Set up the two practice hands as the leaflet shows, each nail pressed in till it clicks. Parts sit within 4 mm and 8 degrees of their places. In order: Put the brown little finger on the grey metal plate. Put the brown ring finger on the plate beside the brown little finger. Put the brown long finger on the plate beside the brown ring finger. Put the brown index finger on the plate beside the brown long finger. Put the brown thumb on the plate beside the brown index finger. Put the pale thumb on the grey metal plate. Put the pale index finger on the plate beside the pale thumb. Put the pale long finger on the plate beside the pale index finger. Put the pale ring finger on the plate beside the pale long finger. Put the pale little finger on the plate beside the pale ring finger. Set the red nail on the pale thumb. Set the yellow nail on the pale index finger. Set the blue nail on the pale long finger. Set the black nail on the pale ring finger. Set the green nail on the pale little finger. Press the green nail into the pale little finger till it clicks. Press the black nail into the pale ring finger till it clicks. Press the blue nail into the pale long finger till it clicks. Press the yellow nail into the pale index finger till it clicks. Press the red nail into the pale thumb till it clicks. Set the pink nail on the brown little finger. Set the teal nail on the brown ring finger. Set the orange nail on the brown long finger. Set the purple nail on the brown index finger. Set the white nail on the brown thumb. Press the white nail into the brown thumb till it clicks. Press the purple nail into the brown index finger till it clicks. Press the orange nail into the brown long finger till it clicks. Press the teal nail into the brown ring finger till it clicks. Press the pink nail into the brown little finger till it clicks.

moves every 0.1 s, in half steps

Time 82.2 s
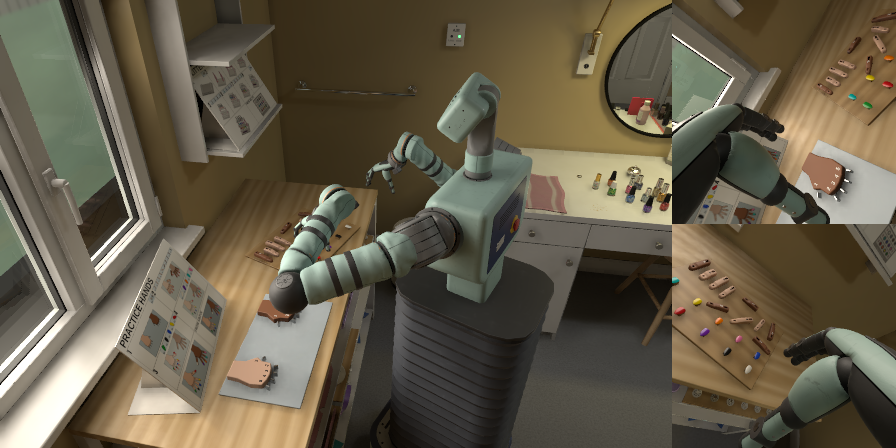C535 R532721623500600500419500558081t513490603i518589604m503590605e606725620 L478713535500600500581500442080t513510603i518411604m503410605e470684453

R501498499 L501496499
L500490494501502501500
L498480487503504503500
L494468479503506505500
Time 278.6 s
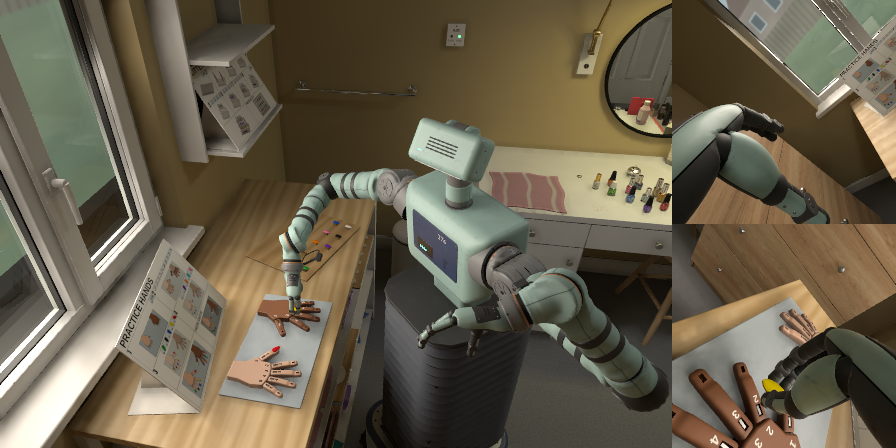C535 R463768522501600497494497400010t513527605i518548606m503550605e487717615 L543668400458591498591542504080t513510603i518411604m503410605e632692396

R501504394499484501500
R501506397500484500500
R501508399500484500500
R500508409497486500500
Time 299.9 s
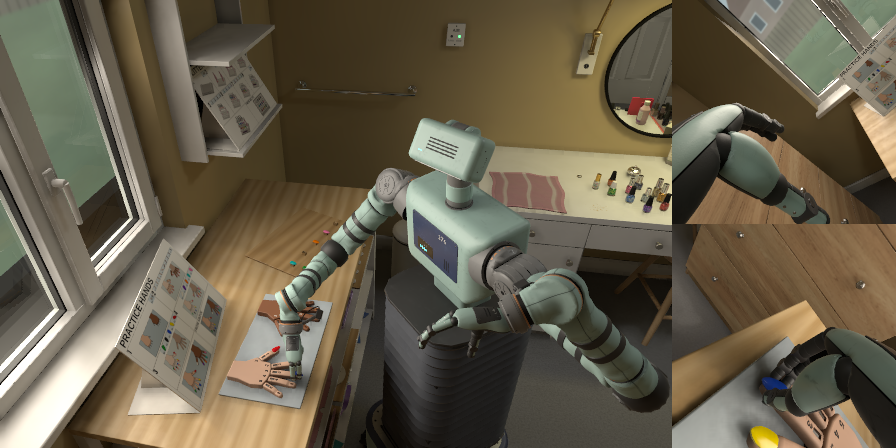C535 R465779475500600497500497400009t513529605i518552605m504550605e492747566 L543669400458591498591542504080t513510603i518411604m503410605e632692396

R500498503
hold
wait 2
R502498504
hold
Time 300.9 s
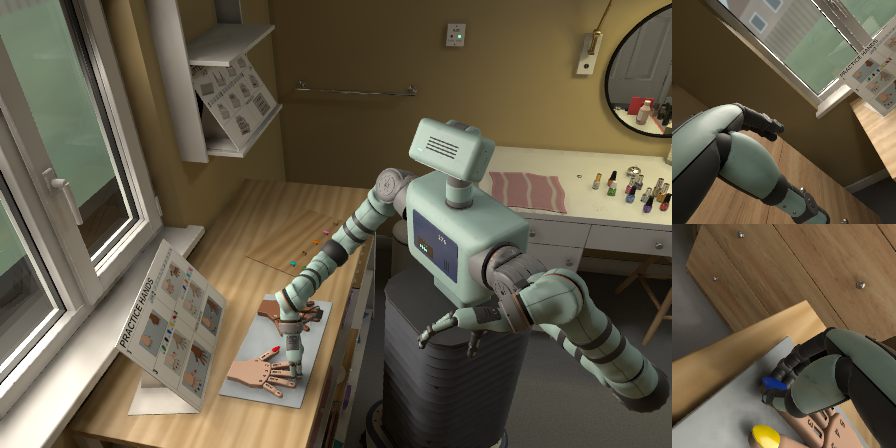C535 R466779475500600497500497400009t514529604i518552605m504550605e492747566 L543669400458591498591542504080t513510603i518411604m503410605e632692396

R501486501
R501474501
R500470503t500504499i500497499m500499500
R500470503
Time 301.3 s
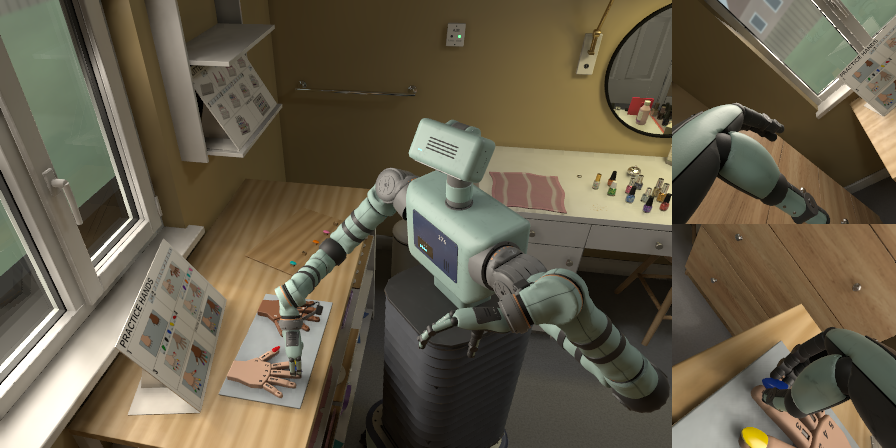C535 R466774475500600497499497400008t514530604i518552605m504549605e491746566 L543669400458591498591542504080t513510603i518411604m503410605e632692396

R501480501
hold
hold
R500498503500502497500
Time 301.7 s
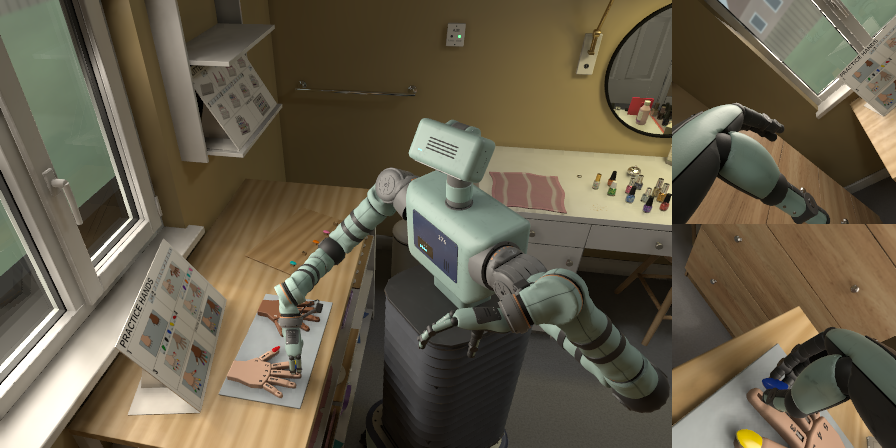C535 R466773475501600497499497400008t513529604i518552605m504549605e490745566 L543669400458591498591542504080t513510603i518411604m503410605e632692396

R500498503500502494500
R500498503498502493500
R500498503499502492500
R499500501499502492500
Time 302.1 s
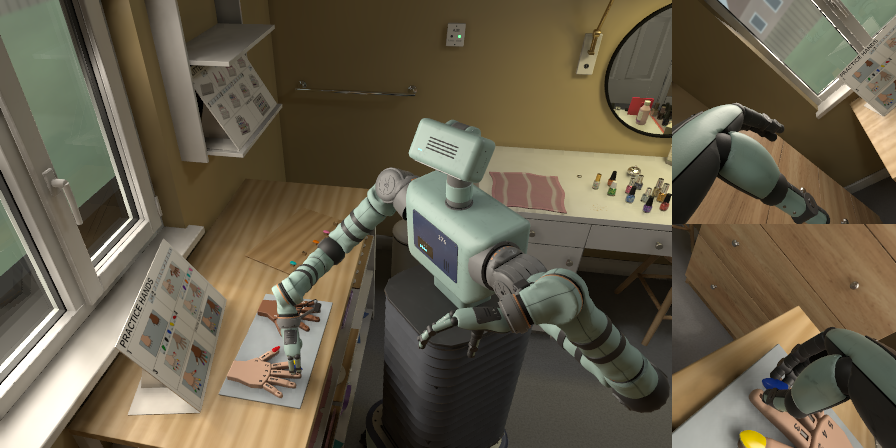C535 R466773475507600497497497400008t513529604i518552605m504549605e489745566 L543669400458591498591542504080t513510603i518411604m503410605e632692396

R499500501499502492500
R499498501499502492500
R500498503499502492500e502502491
R500500503499502492500
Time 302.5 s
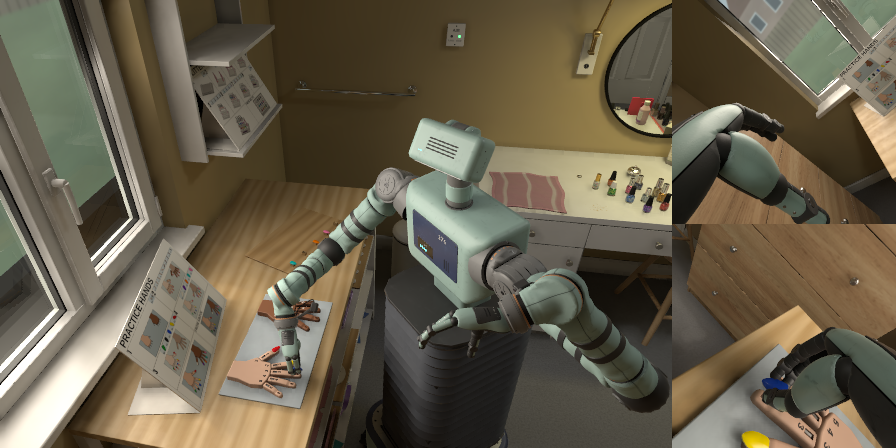C535 R466774475514599496496497400008t513529604i518552605m504549605e489745565 L543669400458591498591542504080t513510603i518411604m503410605e632692396

R500500503499502492500
R499498501499502492500
R499498501499502492500
R500500503499502492500
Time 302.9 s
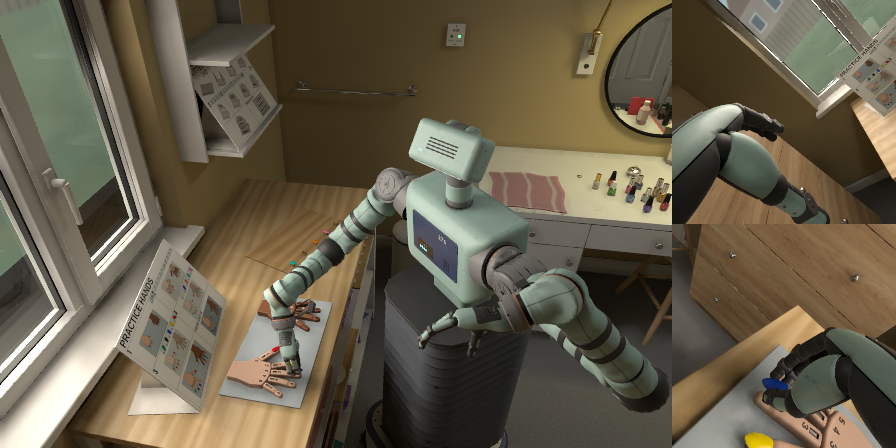C535 R465774475520598496494497400008t513529604i518552605m504549605e489744564 L543669400458591498591542504080t513510603i518411604m503410605e632692396

R500500503501502493500
R500500503499502492500
R499500501499502492500
R499500501501502490500
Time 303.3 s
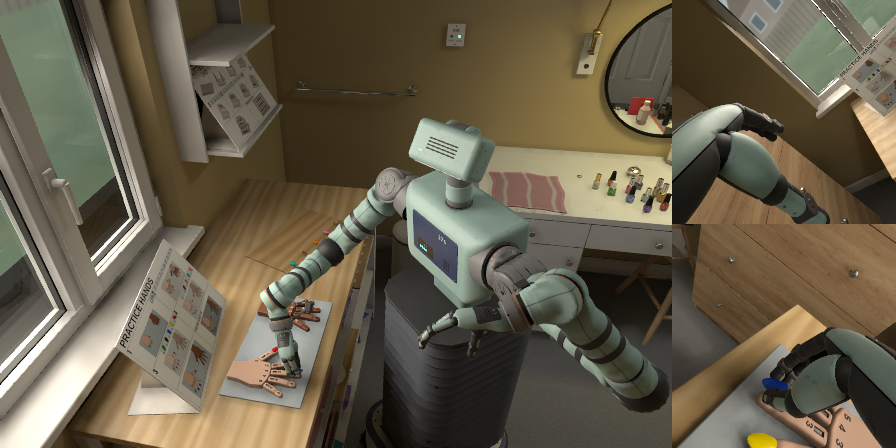C535 R465775475527596496492498400008t513529604i518552605m504549605e489744563 L543669400458591498591542504080t513510603i518411604m503410605e632692396

R500500503501502490500
R500498503499502492500
R500498503499502492500
R500500503499502492500
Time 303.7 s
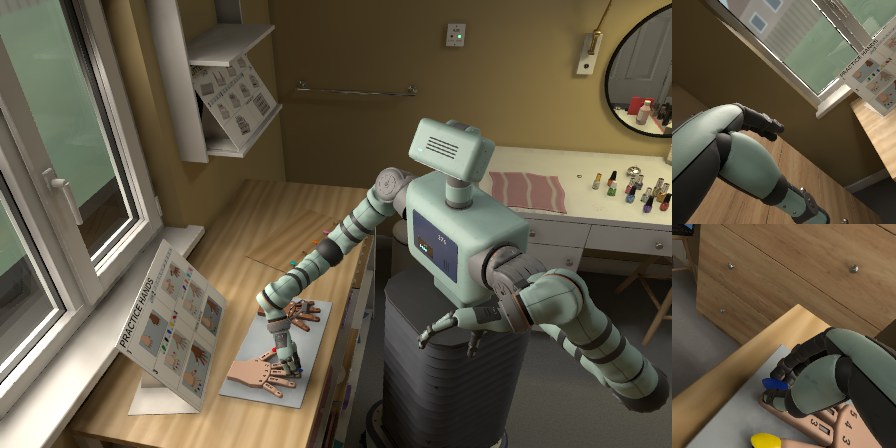C535 R465775475534594495491499400008t513529604i518552605m504549605e488743563 L543669400458591498591542504080t513510603i518411604m503410605e632692396

R499500501499504492500
R499502501500502494500
R500506503500500497500
R500510503500502497500
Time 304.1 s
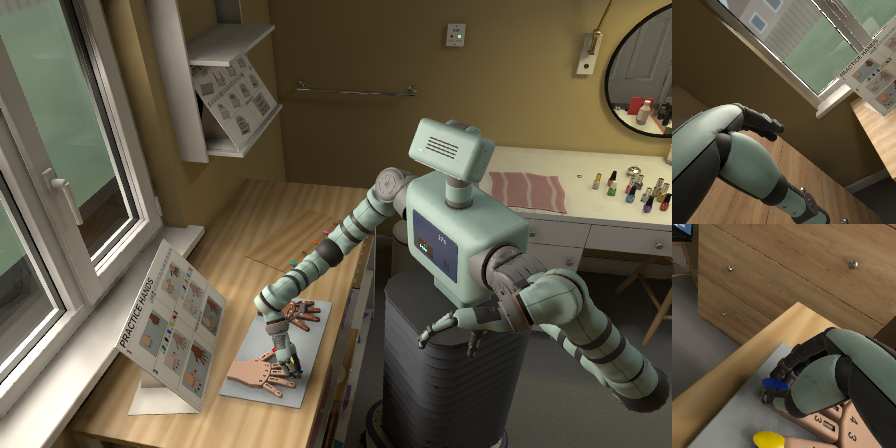C535 R465777475537593495489499401008t513529604i518552605m504549605e488743562 L543669400458591498591542504080t513510603i518411604m503410605e632692396

R501512501
R501510501
R500506503
hold
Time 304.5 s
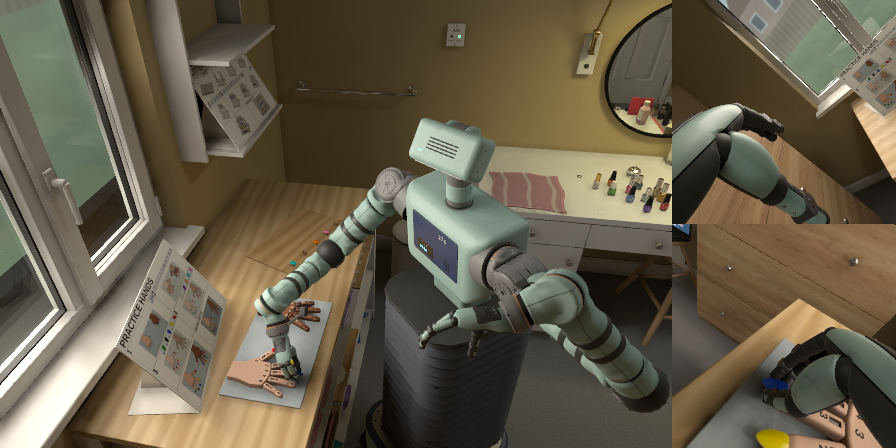C535 R465779475538592495489499401008t513530604i518552605m504549605e489744561 L543669400458591498591542504080t513510603i518411604m503410605e632692396

hold
hold
R500488503
R502476504
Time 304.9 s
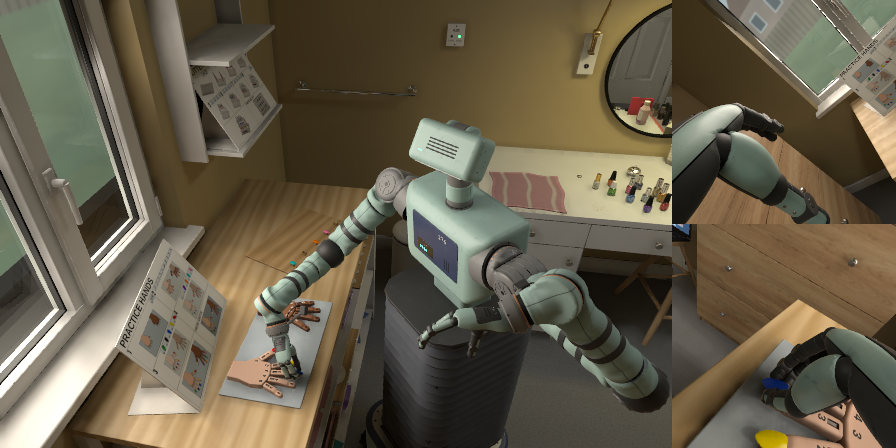C535 R465777475538592495489499401008t513530604i518552605m504549605e489744562 L543669400458591498591542504080t513510603i518411604m503410605e632692396

R502470504
R501470501
R501482501
hold
